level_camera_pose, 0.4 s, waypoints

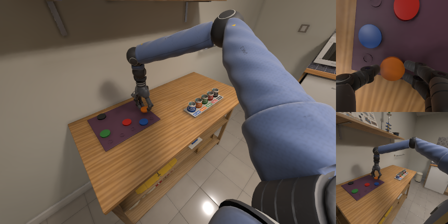R -165 563 714, 0 100 1, -77 -1 64, 52, tips 0 -38 176, 15 36 178, -15 36 178. Base. Head -24 40. Camera 626, 0 64 76, 100 0 0
R459641429500600501423499564052t500500500i500500500m500500500 B500500500 E500500

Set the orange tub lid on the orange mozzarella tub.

R472634431499600500403500526037t500502500i500499500m500497499
